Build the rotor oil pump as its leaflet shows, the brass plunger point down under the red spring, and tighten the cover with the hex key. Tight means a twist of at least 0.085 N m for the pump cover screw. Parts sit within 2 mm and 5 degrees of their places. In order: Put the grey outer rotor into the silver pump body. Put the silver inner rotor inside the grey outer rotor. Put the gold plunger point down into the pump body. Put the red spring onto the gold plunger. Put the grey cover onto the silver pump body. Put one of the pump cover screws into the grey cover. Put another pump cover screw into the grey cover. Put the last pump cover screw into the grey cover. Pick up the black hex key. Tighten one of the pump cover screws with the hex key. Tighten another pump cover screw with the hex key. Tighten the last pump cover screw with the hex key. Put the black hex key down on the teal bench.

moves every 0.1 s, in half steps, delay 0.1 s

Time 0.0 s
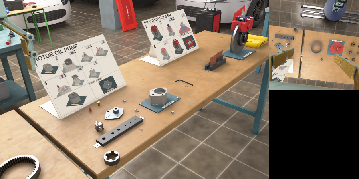C528 R402571407500600500428500431176e436436305

hold
B500498500
B500493500
B500486500
B500479500
B500473500
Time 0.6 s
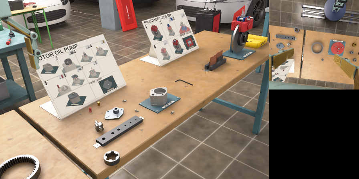C528 R407571411500600500428500431176e440436309

B501467499
B501460499
B500455500
B500450500
B500446499
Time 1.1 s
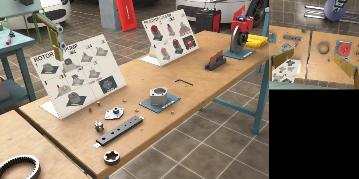C528 R423571426500600500428500431176e457436325

B501442499
B501439499
B500437500
B501435499
B501433499
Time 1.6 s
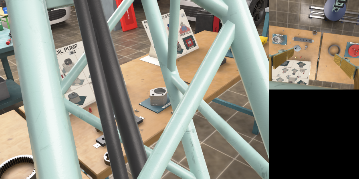C528 R448571450500600500427500431176e481436349

B501432499
B501432499
B501434499
B501436500
B501438500
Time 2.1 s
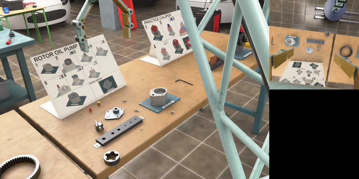C528 R475571476500600500427500431176e508436375

B501440499
B501444499
B501449499
B501453500
B501458500
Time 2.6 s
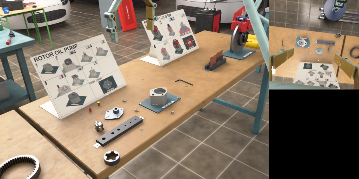C528 R498571499500600500427500432176e530436396

B500464500
B500470499
B501476499
B501483500
B500490500
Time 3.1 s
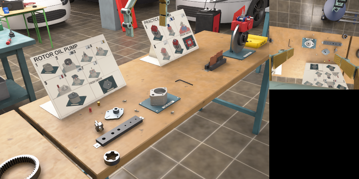C528 R508571508500600500427500432176e541436407

hold
hold
hold
hold
R500502500500500500460
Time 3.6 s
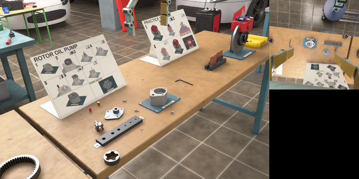C528 R509571509500600500427500432176e541436407

R495508490500498500460
R491516479500496500460
R483532460500494500460
R474548444500490500460
R466560426500488500460
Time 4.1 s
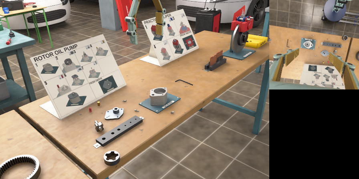C528 R504580498500600500431500427127e539434404

R461568415500486500460
R460572411500484500460
R460572413499484502468
R460570413497486501500
R460570411497486501500
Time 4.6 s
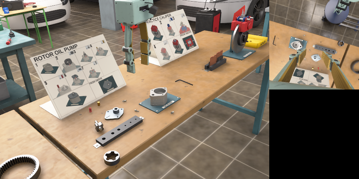C528 R493600474500600501442501418074e531432398

R460572411497484501500
R460572411497484501500
R460572413497486501500
R460572413497486501500
R460572413499484502500
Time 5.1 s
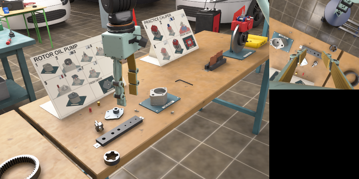C528 R482620450501600501455501411074e518436396

R460574413497484501500
R460578413497486503500
R461580415497486503500
R465576421497486501500
R471566434499488502500
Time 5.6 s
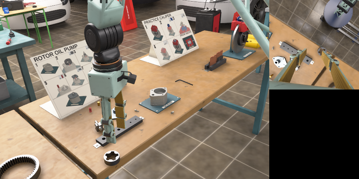C528 R471642427501600501468501405074e499445395

R481544454499492504500
R489524472497496503500
R495508490
R497502497
R500500500
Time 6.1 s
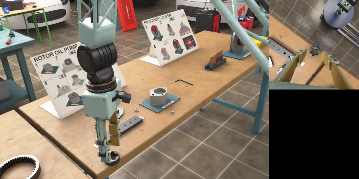C528 R469646421500600500471500404074e493449395

hold
hold
hold
hold
hold
R500508500
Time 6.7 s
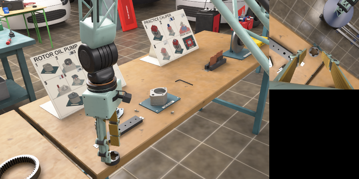C528 R469646421500600500471500404074e493449396

R500518500
R500522500
R500518500
hold
R500502500
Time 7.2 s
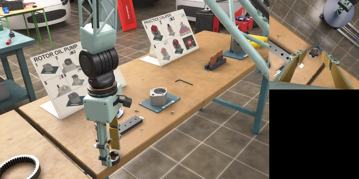C528 R469651421500600500471500404074e491453398

R500500500
R500500500500500500460
R500500500500500500460
R500500500500500500460
hold
R500500500500500500460
